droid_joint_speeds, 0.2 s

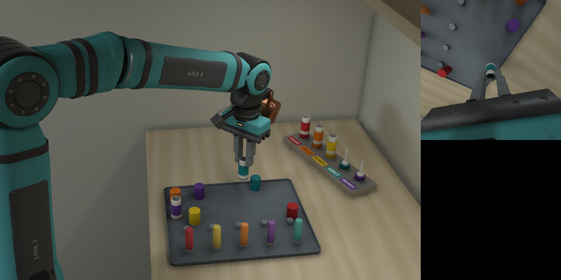R joints -50 0 110 0 70 -8, 431 438 104, -1 0 -100, -85 53 0, 21. Camera 486 -692 823, -10 86 -51, 99 12 0

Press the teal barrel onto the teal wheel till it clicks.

[0.14, 0.33, -0.45, -0.02, 0.10, -0.29, 0.85]
